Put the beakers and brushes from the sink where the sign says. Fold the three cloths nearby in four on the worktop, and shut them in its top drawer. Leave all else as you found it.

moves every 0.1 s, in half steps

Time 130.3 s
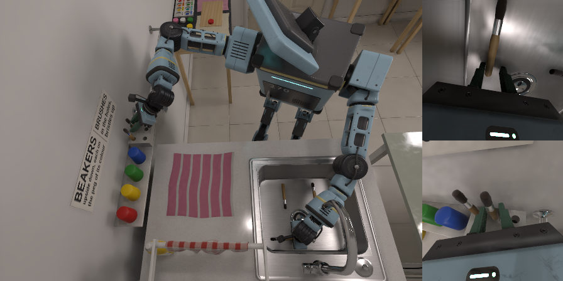C563 R399711377422558475470500595027e447676467 L571807271500600500502500600031e619730328

L500500500500500500497
hold
L500500500500500500497
hold
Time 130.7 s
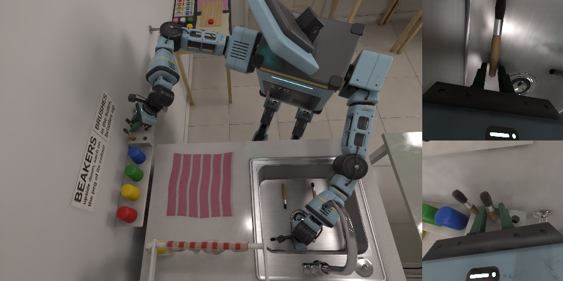C563 R399711377422558475470500595027e447676467 L571807271500600500502500600025e619730328

L500500500500500500497
hold
L500500500500500500497
hold
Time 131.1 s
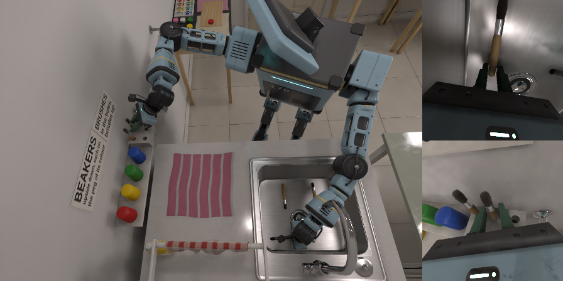C563 R399711377422558475470500595027e447676467 L571807271500600500502500600019e619730328

L500500500500500500497
hold
L500500500500500500497
hold
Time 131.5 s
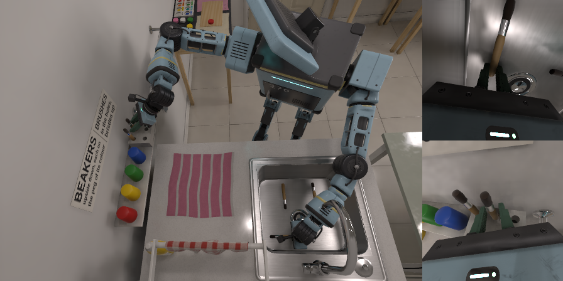C563 R399711377422558475470500595027e447676467 L571807271500600500502500600015e619730328

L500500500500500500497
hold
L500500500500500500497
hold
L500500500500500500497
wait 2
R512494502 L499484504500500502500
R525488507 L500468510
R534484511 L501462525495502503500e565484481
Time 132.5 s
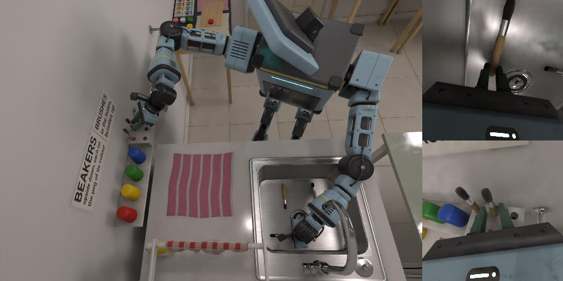C563 R401710378422558475470501595027e448676468 L571803272500600500502500600015e623729326

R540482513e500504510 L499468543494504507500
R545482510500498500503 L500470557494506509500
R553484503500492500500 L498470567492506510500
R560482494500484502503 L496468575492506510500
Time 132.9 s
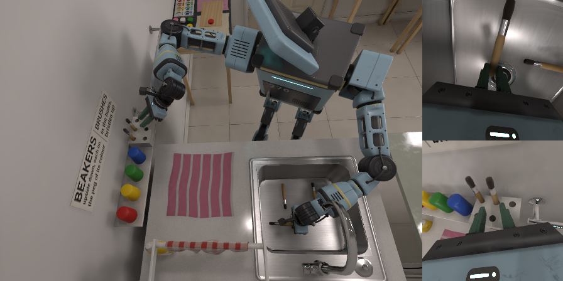C563 R411706379423557473467501594030e448676471 L571797283494600494506507600015e641727324

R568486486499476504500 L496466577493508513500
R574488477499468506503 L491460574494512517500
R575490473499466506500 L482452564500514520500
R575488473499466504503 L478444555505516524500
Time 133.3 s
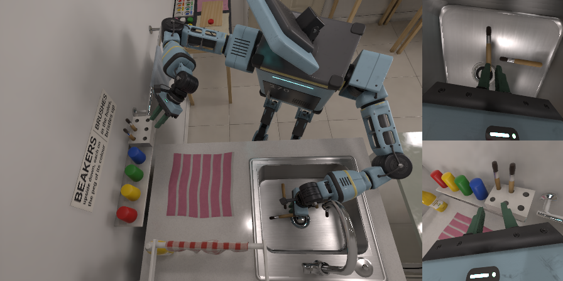C563 R429703374429554454445500584040e448676474 L568786301479597491514512598012e653726325

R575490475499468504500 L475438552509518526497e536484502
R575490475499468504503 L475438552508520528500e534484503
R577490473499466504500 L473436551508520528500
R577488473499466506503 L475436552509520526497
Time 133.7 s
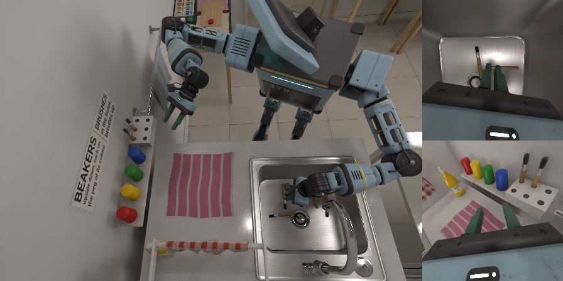C563 R446700369441551437426498568046e449675474 L563773312459591501525511596001e661723326

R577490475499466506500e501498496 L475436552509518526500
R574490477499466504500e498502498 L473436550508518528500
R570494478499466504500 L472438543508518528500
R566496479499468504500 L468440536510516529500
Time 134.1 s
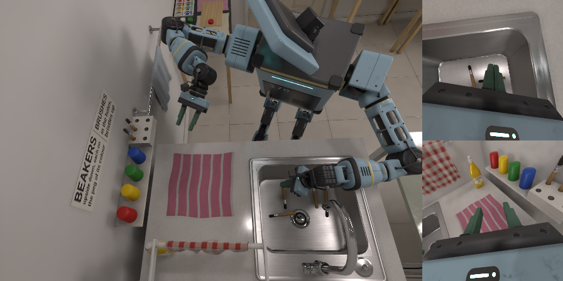C563 R461698364457548424412495547046e449674473 L557759322442581512536512593000e665722327

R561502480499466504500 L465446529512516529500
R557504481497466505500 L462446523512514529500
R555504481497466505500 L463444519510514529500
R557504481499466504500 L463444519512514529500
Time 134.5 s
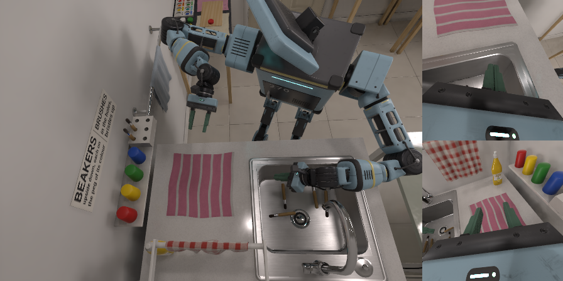C563 R472699360473546415404493527046e449674473 L550748327430567524542513590000e664724327

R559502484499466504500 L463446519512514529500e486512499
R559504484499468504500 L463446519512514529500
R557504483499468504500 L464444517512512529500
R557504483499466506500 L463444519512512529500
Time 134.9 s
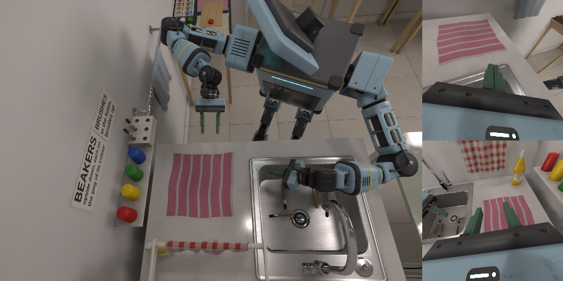C563 R487699356495545411401489500046e449673471 L541735331420546538549515586000e660727327

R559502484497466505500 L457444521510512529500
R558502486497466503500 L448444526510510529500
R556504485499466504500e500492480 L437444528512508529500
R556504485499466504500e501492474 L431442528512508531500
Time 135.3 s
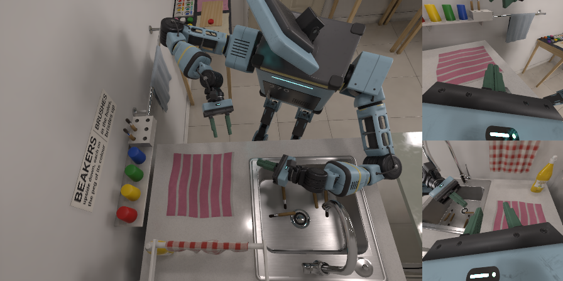C563 R499700353516543411404485475046e449671467 L529722336415524547552519583000e649733327

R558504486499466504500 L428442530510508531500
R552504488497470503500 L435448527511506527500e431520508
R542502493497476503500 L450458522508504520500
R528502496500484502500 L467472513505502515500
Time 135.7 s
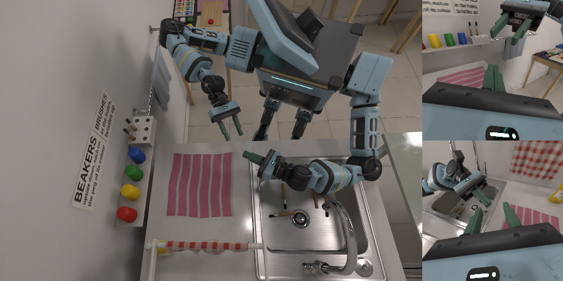C563 R510701351533543416412482457046e450667461 L517712342415506552552524582000e635737329

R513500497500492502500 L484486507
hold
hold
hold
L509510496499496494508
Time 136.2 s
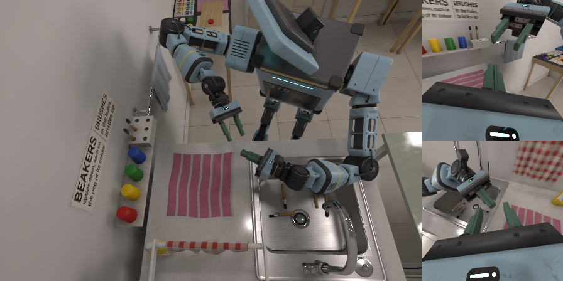C563 R511701350534543416413481455046e451666460 L516711342415504552551524582000e632738329

L521522490501492488512
L534534485500488480500
L541544482500486473505
L545548479500484471500
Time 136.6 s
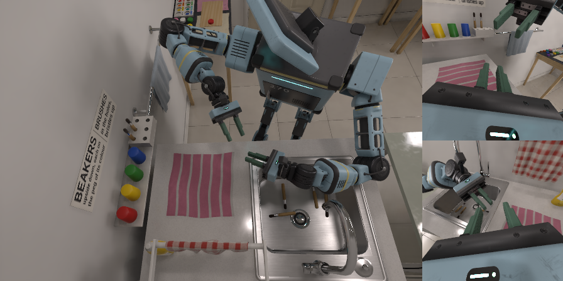C563 R511701350534543416413481455046e451666460 L521716340412514546548518586017e642735327

L545550481500484471506e561466491
L545548481500482471500e559462492
L545548479500482471506e552464495
R500500500 L547550481500484471500
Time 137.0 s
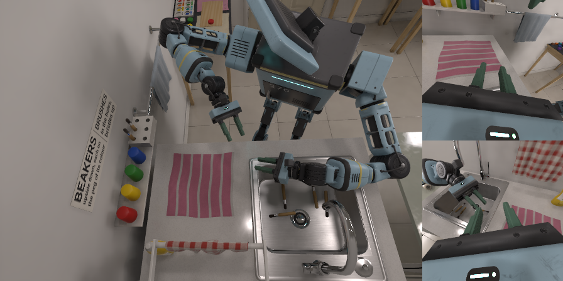C563 R511701350534543416413481455046e451666460 L532729335412534533538507592029e655728326

L547548481498484471500
L545546479498484471500
L541546480500484471503
L535544481500482471500
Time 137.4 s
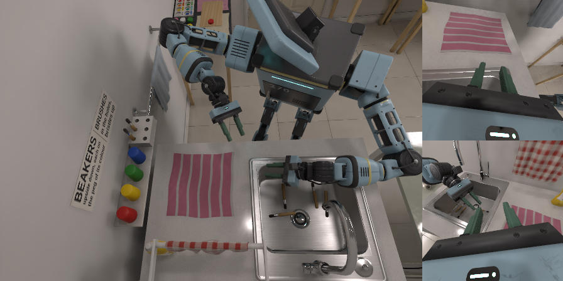C563 R511701350534543416413481455046e451666460 L541739331418553523527501596032e662723326

L528542482500482471500
L528540482498484471500
L528540482498484471500
L528540482500484471500
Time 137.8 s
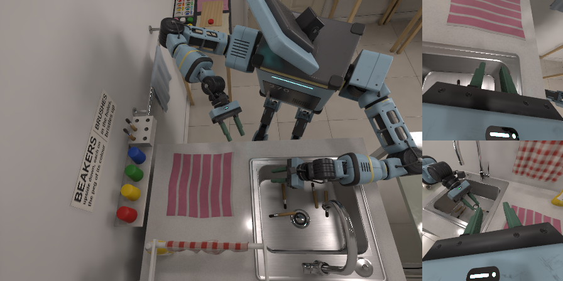C563 R511701350534543416413481455046e451666460 L548748327429569512514497599032e664719326

L528540482500482471503e493484494
L528540482500482471500e491484494
L528540483500484471500
L528540483500484471500
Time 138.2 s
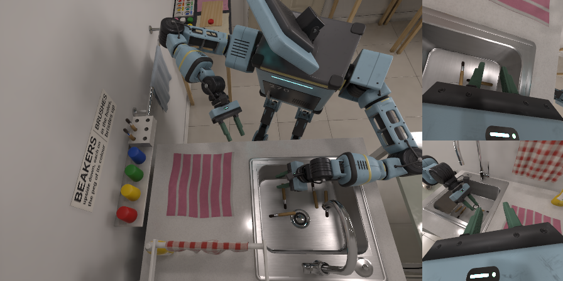C563 R511701350534543416413481455046e451666460 L554757323444583504500495600035e662717325

L528538482498482471500
L530538484498482471500
L530540484500484471503
L530538482500484471500
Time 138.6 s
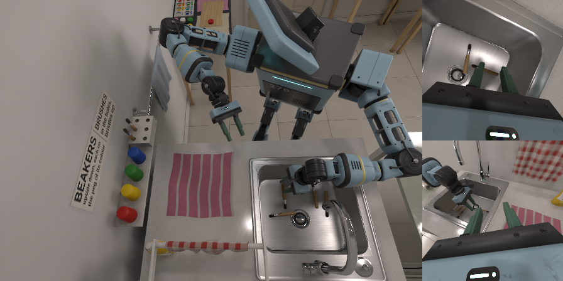C563 R511701350534543416413481455046e451666460 L560765319462593498486497599038e658716324

L530536484500484473500
L525528489499486477500
L518520492499490484500
L509510496
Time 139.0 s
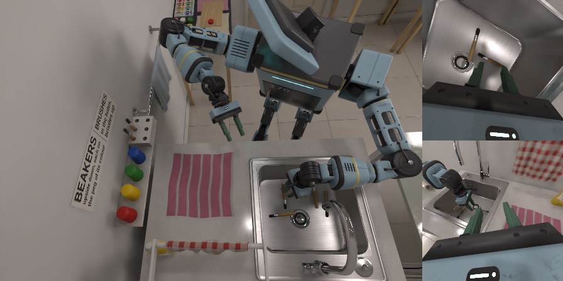C563 R511701350534543416413481455046e451666460 L566771316479598495476500597038e655717323

hold
L500500500500500498500
hold
hold
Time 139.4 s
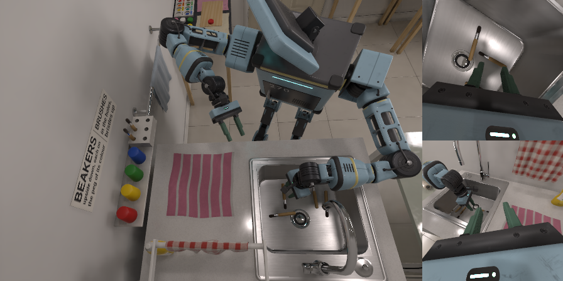C563 R511701350534543416413481455046e451666460 L566772316480598495475500597038e654717323

L502504502502494498500
L503508505505486497500
L503512505508480493500
L503514507510474492500
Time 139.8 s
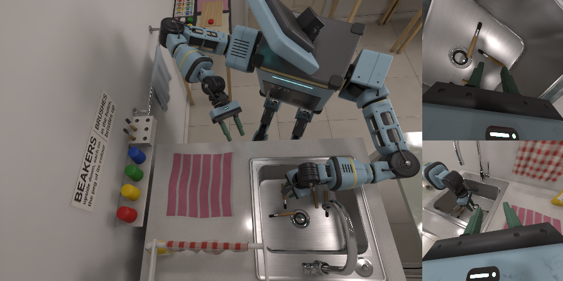C563 R511701350534543416413481455046e451666460 L566773317482598496469498595038e653717323

L502516509510472490500e484502497
L504516509510470490500e484502497
L505514507512470490500e486504499
L504514509512472490500
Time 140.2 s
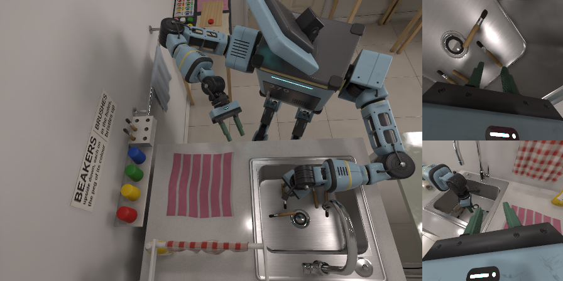C563 R511701350534543416413481455046e451666460 L567777319490600502446493584038e650718322

L502516509510472490500
L504516509510472490500
L504514509512470492500
L502514511512470492500
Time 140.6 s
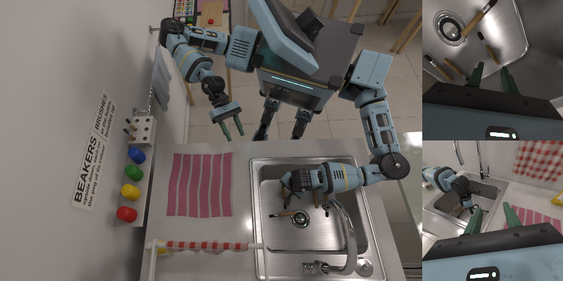C563 R511701350534543416413481455046e451666460 L568780321496599509429490570038e647721323

L502516509510472490500
L502514509510472490500
L502514509512472490500
L504514509512472490500
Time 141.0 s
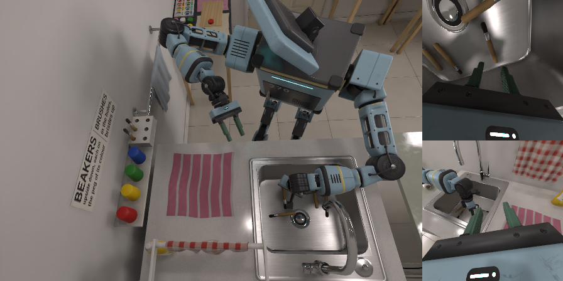C563 R511701350534543416413481455046e451666460 L568783322500598518415491552038e645723323

L504516511510470490500
L502516509510470492500
L502520511512472492500
L502528511512472490500
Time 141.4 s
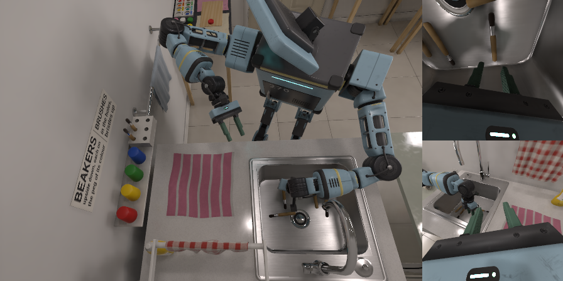C563 R511701350534543416413481455046e451666460 L569786324501597525406493534038e644726324

L500538510510472490500e491514504
L500544510510472490500
L502548511510472492500
L500550510509476494500
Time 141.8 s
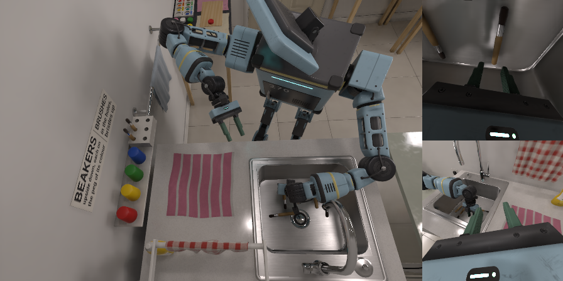C563 R511701350534543416413481455046e451666460 L569794327502594534401498513038e642730325

L500548508505486495500
L499542506502494498500
L501532504
L502520502
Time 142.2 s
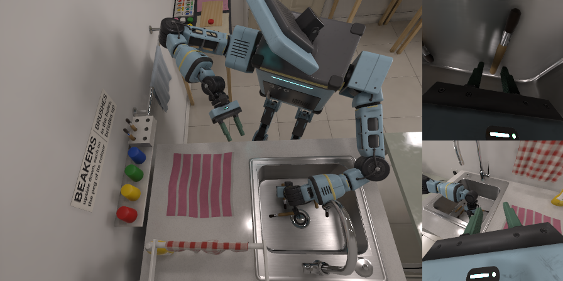C563 R511701350534543416413481455046e451666460 L569805328501593538400500503038e641735328

L500510502
L500506502
L500504500
hold
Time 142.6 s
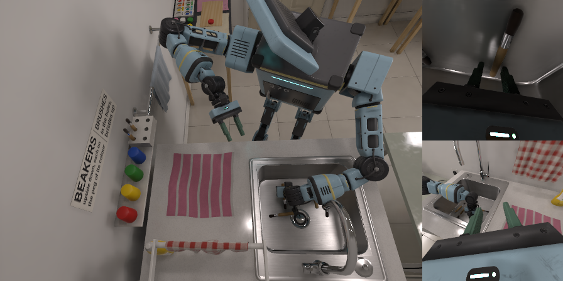C563 R511701350534543416413481455046e451666460 L569807328501593538400500503038e640736328

hold
hold
L500500500500500500495
hold
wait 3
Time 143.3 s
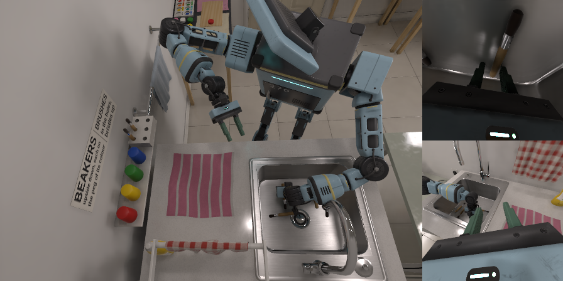C563 R511701350534543416413481455046e451666460 L569807328501593538400500503033e640736328

L500500500500500500495
hold
L500500500500500500495
hold
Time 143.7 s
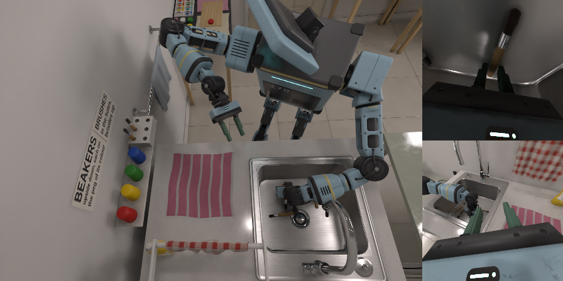C563 R511701350534543416413481455046e451666460 L569807328501593538400500503023e640736328

L500500500500500500495
hold
L500500500500500500495
hold
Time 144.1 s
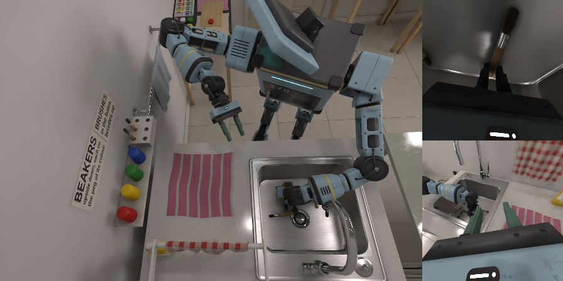C563 R511701350534543416413481455046e451666460 L569807328501593538400500503015e640736328

L500500500500500500495
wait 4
L500484500498500500500
L500466500496502501500
L501454496490508508500
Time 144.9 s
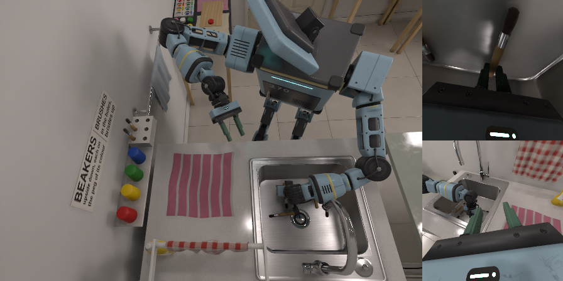C563 R511701350534543416413481455046e451666460 L569802328501594535400499505015e641734327

L501454494487514514500
L501456494482518517500e531470490
L499458494480518516500
L497460495484520517500
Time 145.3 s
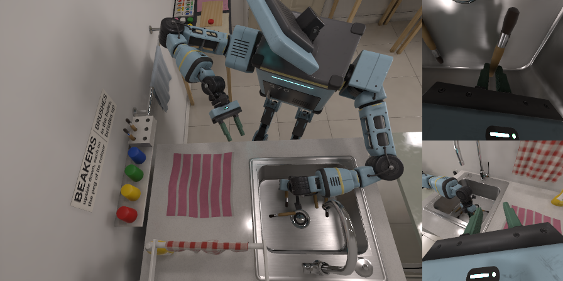C563 R511701350534543416413481455046e451666460 L569792327493597523402489518015e648729325

L491460494488524518500
L489460494490526518500
L487460493492526519500
L485458493492526519500
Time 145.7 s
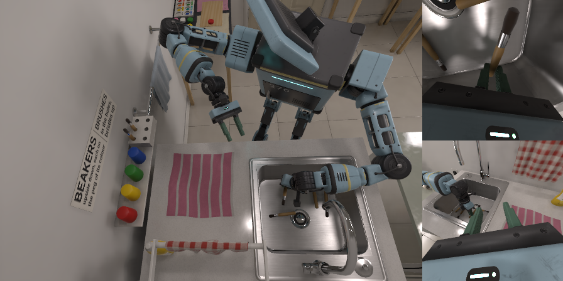C563 R511701350534543416413481455046e451666460 L567784326483597518410478538015e652725325

L485458495492526519500
L485460495494528519500
L485460495493528521500
L485458495492526521500
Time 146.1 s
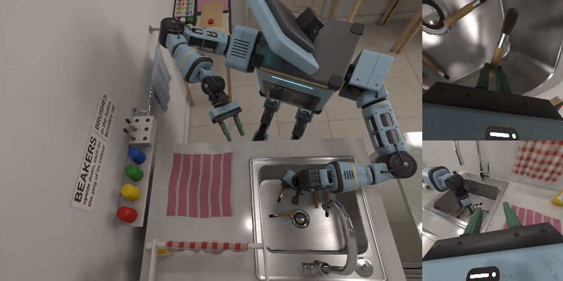C563 R511701350534543416413481455046e451666460 L564775325473595516424468557015e655723325

L485458495492526519500
L485458495492526519500
L485460495492526519500
L484458497492528519500e509484498
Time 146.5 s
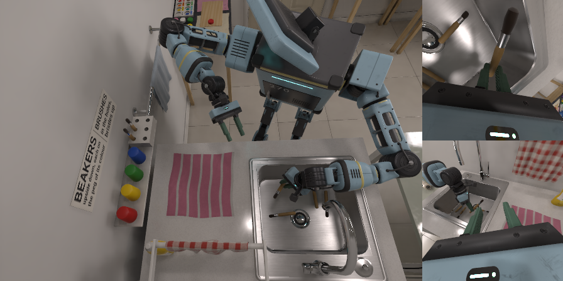C563 R511701350534543416413481455046e451666460 L561767324464592516439464571015e657721324

L484458497492528519500
L484458501492526519500
L481460504492524521500
L476460507489524522500
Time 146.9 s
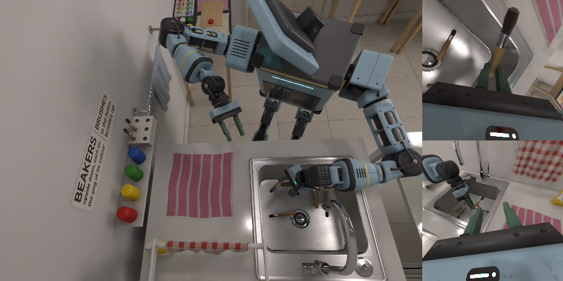C563 R511701350534543416413481455046e451666460 L557758324454587518460462583015e658718324

L473462511489524522500
L473462513490524520500
L475460513490524520500
L475460513489522522500
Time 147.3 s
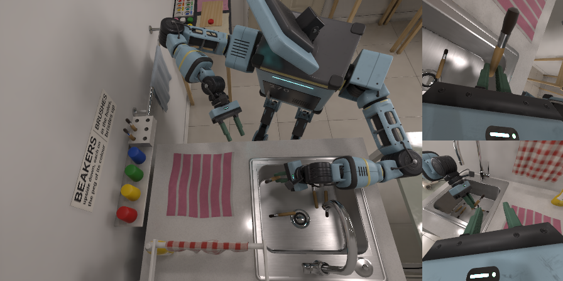C563 R511701350534543416413481455046e451666460 L551748327443580521485465593015e658718324

L475460513489522522500
L475460513489524522500
L475458513489524522500
L475460513490524520500
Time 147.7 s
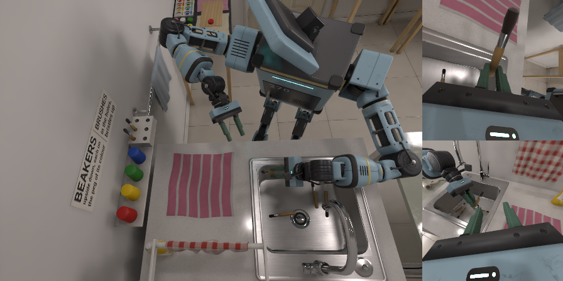C563 R511701350534543416413481455046e451666460 L545739329435572525507473596015e656719324

L475460513490524520500
L475460513489524522500e486496497
L473460513489522522500
L468460516487520522500
